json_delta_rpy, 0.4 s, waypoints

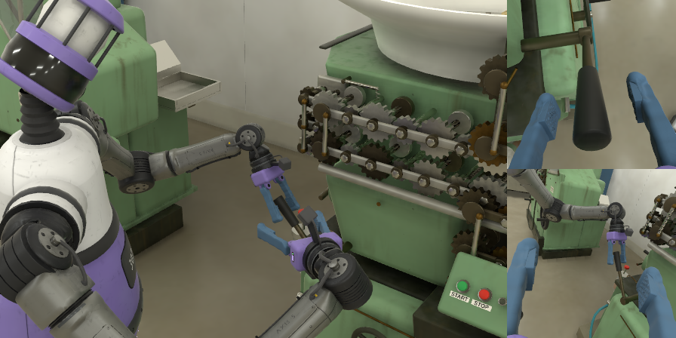R 477 -73 1021, -26 96 -7, 97 26 0, 100. L 535 354 801, 37 -41 -84, -64 -76 9, 70. Camera 290 -1140 1688, 10 89 -45, 99 -12 -1

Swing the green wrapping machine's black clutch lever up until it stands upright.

{"right": {"position": {"x": 0.0, "y": 0.1, "z": 0.0}}, "left": {"position": {"x": 0.0, "y": 0.3, "z": 0.2}, "rotation": {"roll": 0.4, "pitch": 0.2, "yaw": 0.0}, "grip": 0.48}}
